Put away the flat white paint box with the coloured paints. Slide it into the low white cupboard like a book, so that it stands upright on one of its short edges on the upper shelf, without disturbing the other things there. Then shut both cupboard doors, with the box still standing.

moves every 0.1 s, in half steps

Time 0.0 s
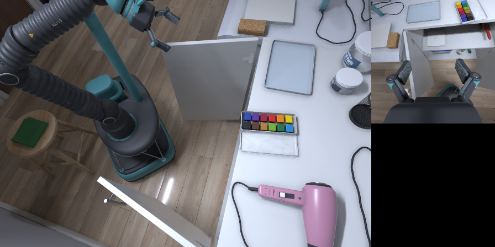C564 R475618384576564488475511404096e346613358

hold
R506502496500502500500
R513504488500506500500
R526508475499512502500
R540510461497520501500
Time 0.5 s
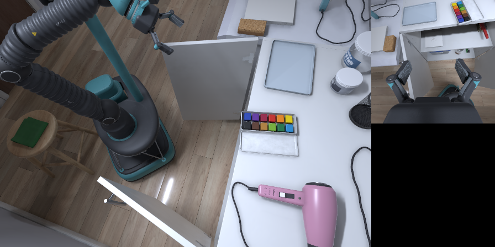C564 R479619380575564483469510405096e348612360

R555514448495528502500
R566518437495532502500
R572520433497534503500
R572520431497536501500
R570522430496536500500
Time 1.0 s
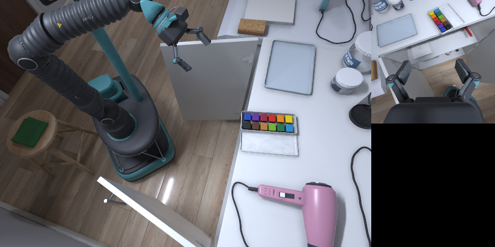C564 R497624363564565460443507418096e365608367

R570524430495536502500
R570522430495534502500
R570524430495534502500
R566524430496534500500
R568526431497534501500
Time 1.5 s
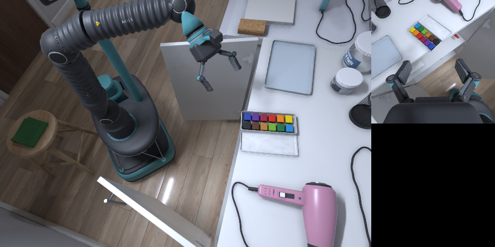C564 R513630347549565442423503437096e390608371

R567526429497536501500
R566530430497536501500
R564530430496534500500
R562530429496532500500
R562532431496532500500
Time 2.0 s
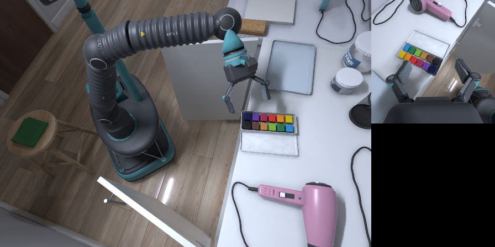C564 R532638326526564428406501467096e419616370

R556532433497532501500
R550530439497528501500
R542526449496524499500
R531520462496518499500
R520514475498512499500
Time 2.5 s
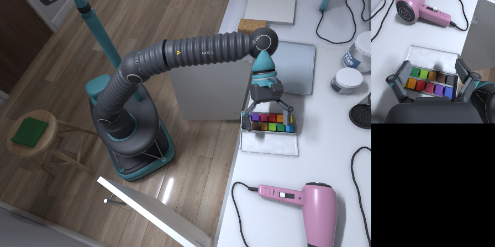C564 R543645313509563423401500488096e443631365

R509506488
hold
hold
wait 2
R502506490
R503516480502500501500
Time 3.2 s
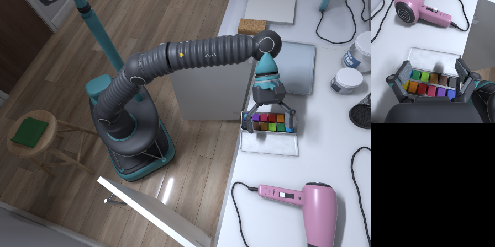C564 R544646312508563423401500489096e446633364

R504530465504500501500
R504538461504500500500
R504538467504500500500
R502532482
R503524492
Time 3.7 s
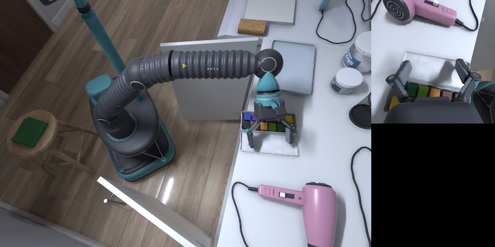C564 R545654304508565425401500490096e446634361

R499514497500498500500
R490506503500494500500
R481506506500490500500
R469506510502484501500
R461506513502482501500
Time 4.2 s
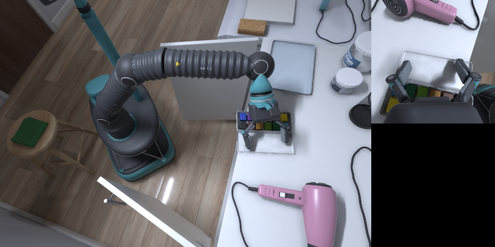C564 R542656305513565425402500483096e439627361

R466508511502486501500
R478508509500492500500
hold
R496508500
hold
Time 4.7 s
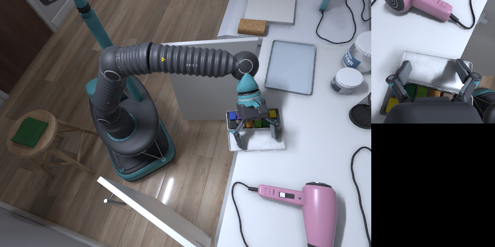C564 R536656307519565426403500476096e430622363

hold
hold
R500500500
R500492500501500498490
R496476505501500492490
R492462510501502485460
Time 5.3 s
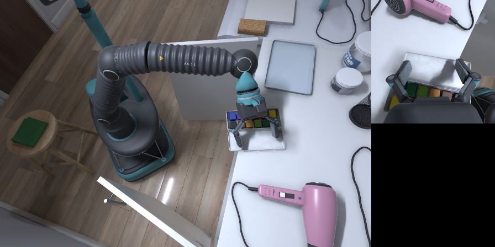C564 R536653307521565427403504476096e429621363

R486458520503502480460
R481460529503504474460
R473462539502504467470
R472470543503506463500
R471476545503506463500
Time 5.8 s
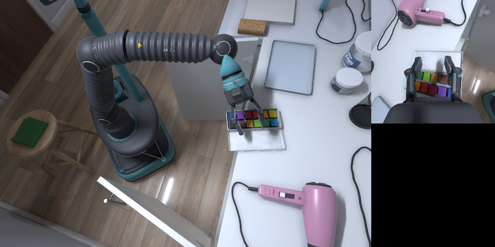C564 R530644316535559427407531481049e415614367

R473482545503506463500
R473486545504506461500
R473490545506506462500
R473492545505506463500
R475494544503508463500
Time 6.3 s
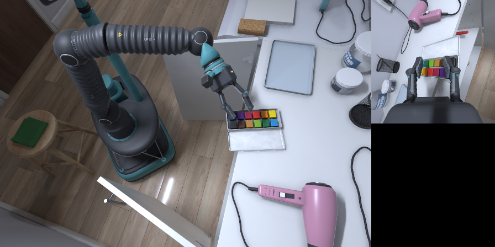C564 R523641328549546426422562487049e399609370

R477498545504508461500
R480502544506508462500
R483506541505508463500
R486512538503508463500
R488520532503506463500
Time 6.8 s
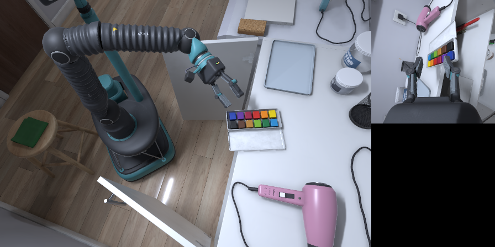C564 R519642339557530424447585493049e391608372

R490524526504506461500
R493528519504506461500
R497532514503506463500
R500536506503506463500
R503538499503506463500
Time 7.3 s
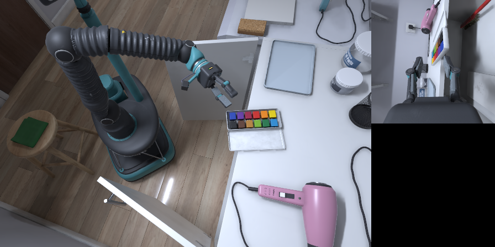C564 R517651343560511421479598498049e393608373

R503536492504506465500
R502530490503504469500
R502522490502502477500
R501514492500502487500
R500508496500502494500
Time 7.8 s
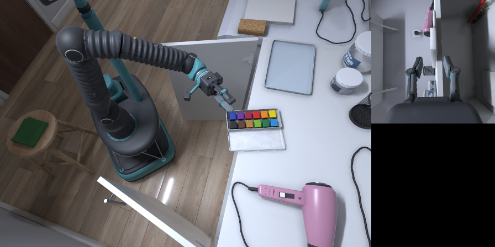C564 R518657341559500420500600500049e400610374

hold
hold
hold
R503500491502500501492
R507500481
R512500468
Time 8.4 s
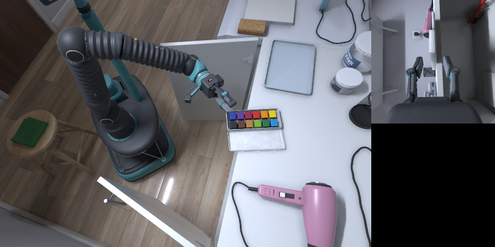C564 R519657338559500419500600500043e401610374

R516500463
R518500464
R517500472
R512498479
R507498486
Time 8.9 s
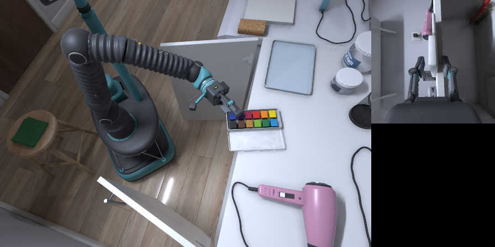C564 R523657330559500419500600500041e404610372

hold
hold
R500500500500500500460
hold
hold
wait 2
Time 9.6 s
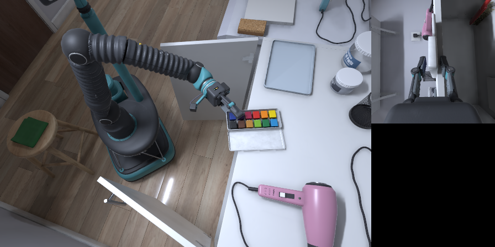C564 R523657330559500419500600500025e404611372

hold
hold
hold
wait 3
R499492502
R497486501498500499500
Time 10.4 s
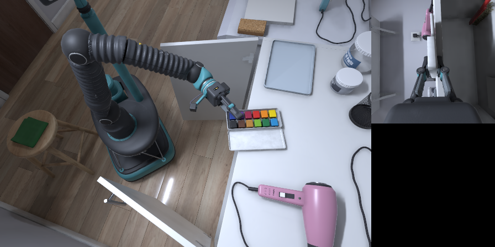C564 R523657330559501419500600501014e404611372

R487476506495498502500
R473468509492496505500
R451462516488492509500
R434462523483488513500
R419466528479484516500
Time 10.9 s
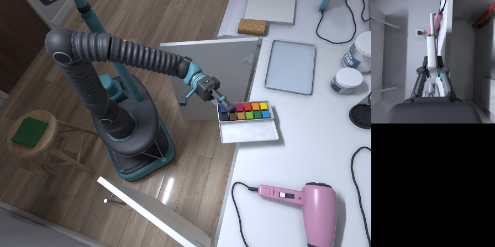C564 R514649334564498423493599492014e390608371

R414476530478482520500
R415488528475484521500
R419498528475484523500
R428508527477484523500
R435514525477482523500
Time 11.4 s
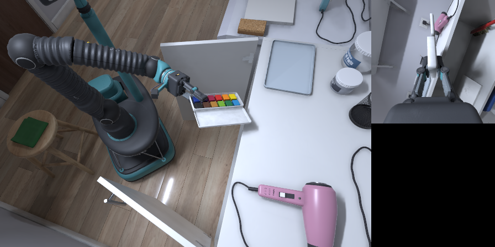C564 R492646341576497435477592469014e361608368

R449524522478482524500
R462532518478484524500
R480538514478484524500
R494542511480484527500
R505548508481486527500
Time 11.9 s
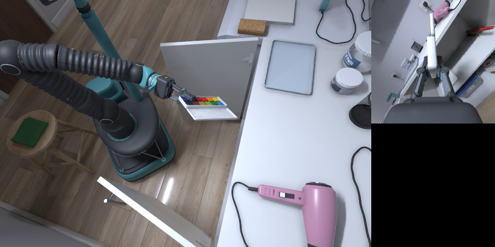C564 R484654346584502446465579449014e348611367

R515550506481486527500
R525552503481484527500
R529554502481484527500
R531556503481486527500
R533556502481486527500
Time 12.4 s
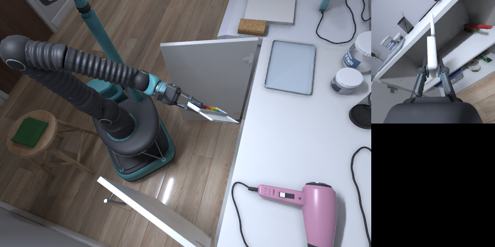C564 R490669347589518457455556430014e356609370

R534558500483484528500
R535558498483484528500
R535558498481484527500
R537560499481484527500
R536562496481484527500
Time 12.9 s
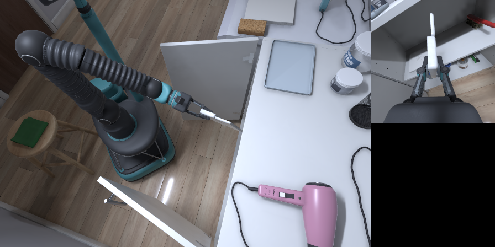C564 R500685347587535466455531416014e372607370

R536560494481482527500
R534562493483482528500
R534560493484482526500
R532556495485484522500
R527548495487486519500
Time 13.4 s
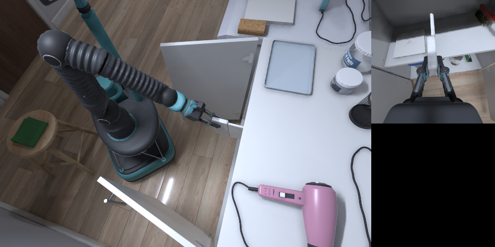C564 R509702345582551473464508407014e390608369

R518534496491490514500
R510522497494494511500
R504508500
hold
hold
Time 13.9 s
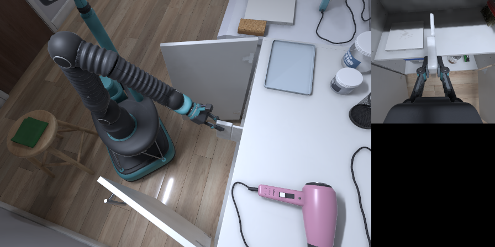C564 R512707344579556474469500405014e396609368

hold
R510500497
R524502492
R543506486
R559506483
R571508481
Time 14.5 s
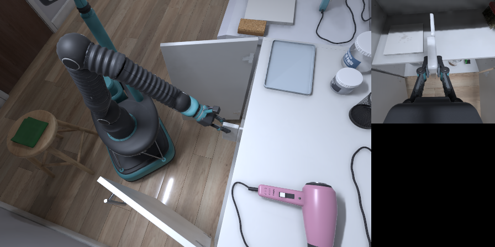C564 R521708342578556474469500405014e404611366

R574508478
R577508477
R574508478
R569508481
R562508482
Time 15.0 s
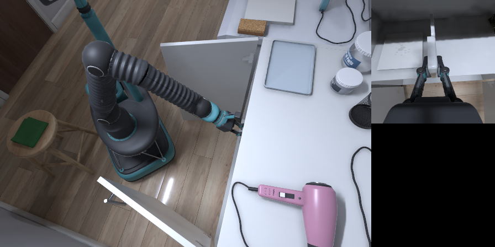C564 R538711337578556474469500405014e421617363

R550510486
R533510491
R517510495
R507510498
R503508499
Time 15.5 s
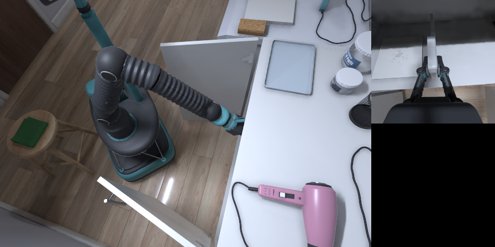C564 R548714334579556474469500405014e428621361

R500504500
hold
hold
R500506500500500500524
hold
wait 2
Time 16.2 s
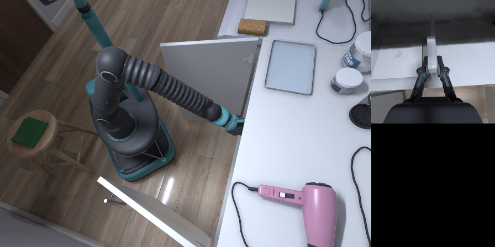C564 R548715334579556474469500405016e429621361

hold
hold
hold
hold
R495496502
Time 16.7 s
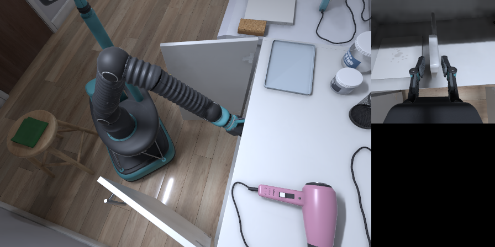C564 R548715334579556474469500405038e429621361

R485492505
R471484511
R457476514
R455472513
R464478510
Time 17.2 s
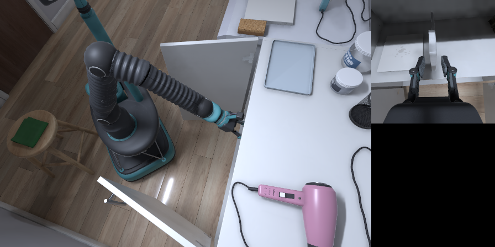C564 R539710337579556474469500405038e421617363

R478488507
R490496503
hold
hold
hold
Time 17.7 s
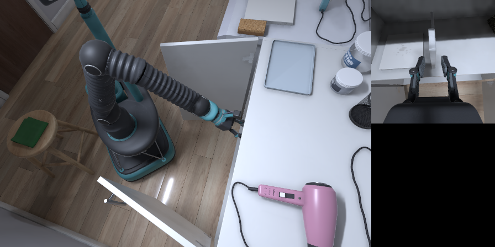C564 R537709337579556474469500405038e418615364

hold
hold
hold
hold
hold
